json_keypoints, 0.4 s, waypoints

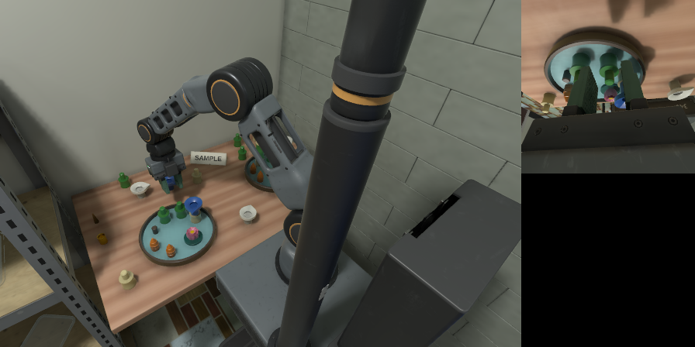R 485 160 102, -17 0 -99, 1 -100 0, 32. Base. Camera -175 357 704, 59 -48 -65, -61 -79 4
{"arm": {"points": [504.8, 160.3, 220.3, 484.5, 186.2, 102.0, 484.8, 134.3, 102.0]}, "base": [0.0, 0.0, 0.000]}

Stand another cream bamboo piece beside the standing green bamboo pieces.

{"arm": {"points": [562.8, 42.7, 196.8, 563.7, 68.5, 76.8, 563.8, 16.6, 76.9]}}
